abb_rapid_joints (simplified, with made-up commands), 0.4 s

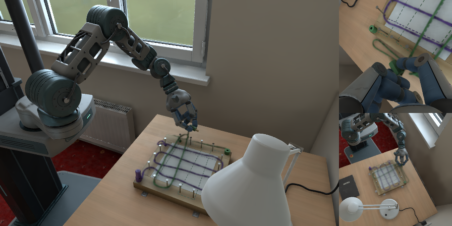R joints 26 -91 48 98 45 26 -113, 572 196 85, 57 -28 -77, -69 33 -64, 0, tips 0 21 128, 16 0 157, 0 -19 96, -15 0 156. Torso joints 506. Base. Camera 670 -543 665, -21 79 -57, 97 25 0
MoveAbsJ [25.6,-91.3,48.4,97.6,45.5,26.4,-112.5], v10, fine, tool0;
g_MoveTo 0.0;
Set_thumb [0.0,21.4,128.1];
Set_index [15.9,0.0,156.6];
Set_middle [0.0,-18.6,95.6];
Set_ring [-15.3,0.0,156.4];
Set_torso [506.1];
Set_base [0.0,0.0,0.0];

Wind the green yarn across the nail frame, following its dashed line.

MoveAbsJ [22.4,-84.2,55.8,91.5,43.9,23.0,-113.9], v150, fine, tool0;
Set_thumb [0.0,28.8,120.5];
Set_index [3.0,1.0,149.7];
Set_middle [0.0,-23.6,96.1];
Set_ring [-1.7,0.0,149.3];
Set_base [0.3,0.0,0.0];
